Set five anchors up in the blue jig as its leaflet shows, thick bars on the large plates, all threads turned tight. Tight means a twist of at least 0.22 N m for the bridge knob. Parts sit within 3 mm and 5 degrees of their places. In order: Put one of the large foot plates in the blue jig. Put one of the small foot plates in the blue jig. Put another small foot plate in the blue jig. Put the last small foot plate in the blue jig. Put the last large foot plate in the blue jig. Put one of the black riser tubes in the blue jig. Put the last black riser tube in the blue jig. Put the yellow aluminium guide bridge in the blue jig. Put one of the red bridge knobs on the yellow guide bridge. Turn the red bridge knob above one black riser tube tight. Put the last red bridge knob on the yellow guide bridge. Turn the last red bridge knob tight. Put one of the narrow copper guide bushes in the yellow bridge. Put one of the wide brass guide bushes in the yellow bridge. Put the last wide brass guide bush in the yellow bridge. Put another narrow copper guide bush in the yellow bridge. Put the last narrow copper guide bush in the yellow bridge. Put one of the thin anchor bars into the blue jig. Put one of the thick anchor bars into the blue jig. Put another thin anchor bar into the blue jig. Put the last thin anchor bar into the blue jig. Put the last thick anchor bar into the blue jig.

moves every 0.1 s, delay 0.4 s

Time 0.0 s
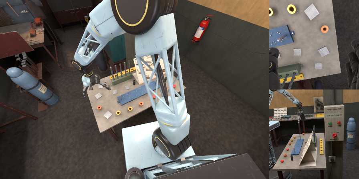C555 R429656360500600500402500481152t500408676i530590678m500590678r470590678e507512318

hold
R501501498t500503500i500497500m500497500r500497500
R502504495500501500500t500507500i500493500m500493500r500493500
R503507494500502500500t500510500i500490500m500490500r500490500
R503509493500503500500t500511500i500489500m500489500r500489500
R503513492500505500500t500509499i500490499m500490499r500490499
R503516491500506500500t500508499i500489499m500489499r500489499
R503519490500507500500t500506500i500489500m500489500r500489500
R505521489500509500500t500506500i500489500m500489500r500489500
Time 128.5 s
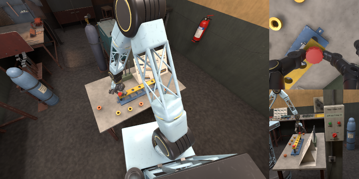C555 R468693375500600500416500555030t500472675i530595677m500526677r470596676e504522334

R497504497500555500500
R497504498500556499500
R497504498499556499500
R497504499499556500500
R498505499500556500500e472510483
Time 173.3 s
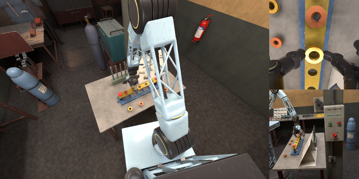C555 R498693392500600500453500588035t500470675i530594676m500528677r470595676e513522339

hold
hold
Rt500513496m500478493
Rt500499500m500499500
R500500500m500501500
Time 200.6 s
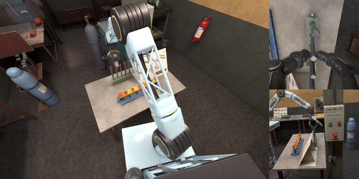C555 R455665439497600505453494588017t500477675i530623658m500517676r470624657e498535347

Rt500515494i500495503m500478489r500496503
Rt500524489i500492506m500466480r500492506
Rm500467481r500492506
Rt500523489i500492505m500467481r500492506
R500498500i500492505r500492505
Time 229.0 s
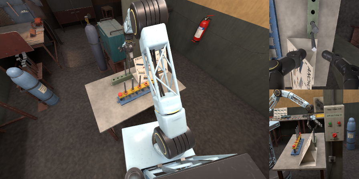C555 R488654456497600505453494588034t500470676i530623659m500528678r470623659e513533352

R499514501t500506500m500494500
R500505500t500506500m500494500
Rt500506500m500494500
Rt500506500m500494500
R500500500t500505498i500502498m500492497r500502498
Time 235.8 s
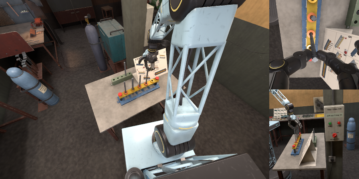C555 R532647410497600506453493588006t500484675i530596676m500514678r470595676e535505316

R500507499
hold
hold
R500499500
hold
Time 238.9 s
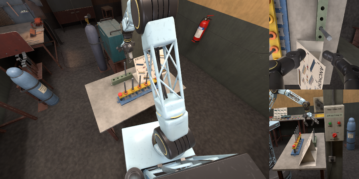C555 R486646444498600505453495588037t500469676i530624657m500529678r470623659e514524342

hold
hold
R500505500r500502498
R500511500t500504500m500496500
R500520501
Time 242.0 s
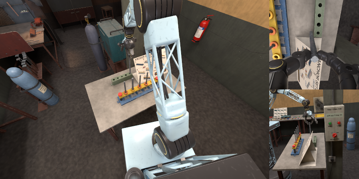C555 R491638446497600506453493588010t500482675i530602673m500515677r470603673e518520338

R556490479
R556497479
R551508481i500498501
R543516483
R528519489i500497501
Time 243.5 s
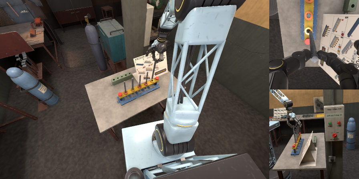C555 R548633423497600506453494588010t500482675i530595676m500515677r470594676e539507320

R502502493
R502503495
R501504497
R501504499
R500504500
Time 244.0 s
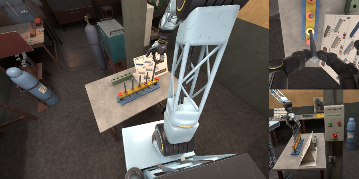C555 R549635420497600506453494588010t500482675i530595676m500515677r470594676e540506318

R500504500
R500503499
hold
hold
R500498500
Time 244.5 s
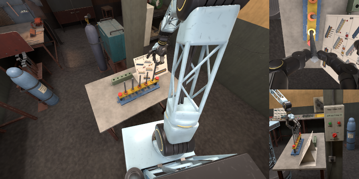C555 R550637419497600505453494588010t500482675i530595676m500515677r470594676e540506319

hold
R500499500
R500504500
R499510500
R499519500
R499526500
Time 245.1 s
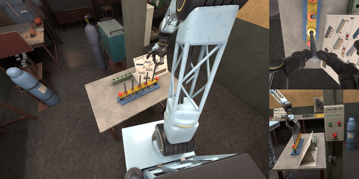C555 R550638419497600506453494588010t500482675i530595676m500515677r470594676e540506319

R499531500
R500531500
R500524499
R500515499
R500508499
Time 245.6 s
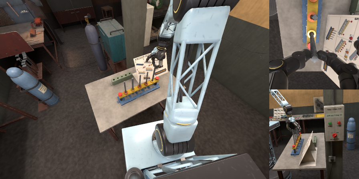C555 R549648419497600505453494588010t500482675i530595676m500515677r470594676e540508324

R501505500500500500500
R501502500
R500500500
hold
hold
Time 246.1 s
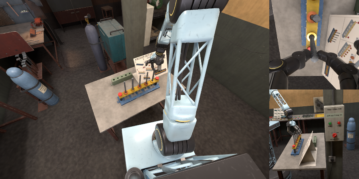C555 R549659419497600505453494588010t500482675i530595676m500515677r470594676e539512330

R501497500
R501496500
R501496501
R502497501
R503498501
R503499501
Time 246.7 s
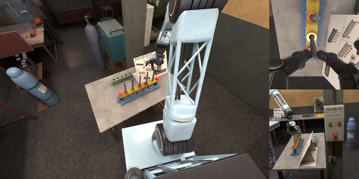C555 R549659419497600505453494588010t500482675i530595676m500515677r470594676e539512331

R501500501
R500500501
R500500500
R501501500
hold
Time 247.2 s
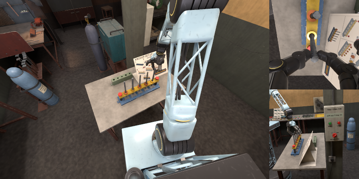C555 R550659419497600505453494588010t500482675i530595676m500515677r470594676e540512331

hold
hold
hold
Rt500519492m500471486
Rt500507497m500489496
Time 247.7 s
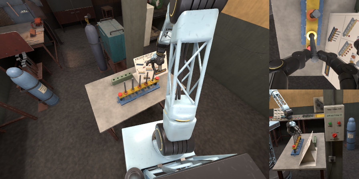C555 R551660420497600505453494588010t500482675i530595676m500515677r470594676e540513332

Rt500499500m500500501
Rm500501500
Rt500499500
R500498499m500500499
R500491499t500498499m500502499
R500481500t500493500i500510495m500507500r500510495
R500469500t500488500i500517491m500512500r500519489
R500461500t500486501i500517491m500513501r500521488
R500458500t500487500i500516489m500513500r500519487
R500459500t500487500i500514489m500512500r500513490
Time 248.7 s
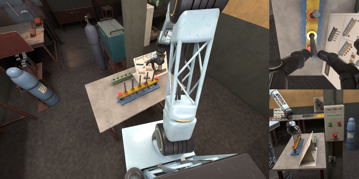C555 R551658419497600505453494588016t500479675i530595676m500518678r470594676e540512331

R500468500t500487500i500511491m500512500r500509493
R500478500t500489500m500511500
R500490500i500504497r500503498
hold
R500500500
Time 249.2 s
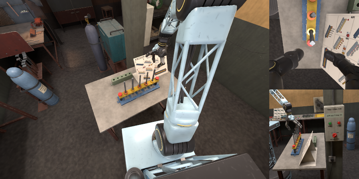C555 R550638420497600506453494588048t500463676i530616663m500535678r470619662e541506320

hold
hold
hold
hold
hold
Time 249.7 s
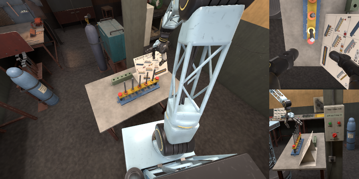C555 R551632420497600505453494588069t500453675i530625657m500545678r470625657e541505317

hold
hold
hold
hold
hold
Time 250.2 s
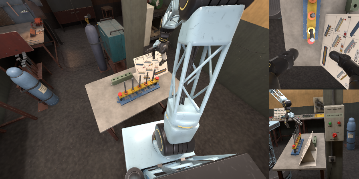C555 R551632420497600505453494588069t500453675i530625657m500545678r470625657e541505317

done
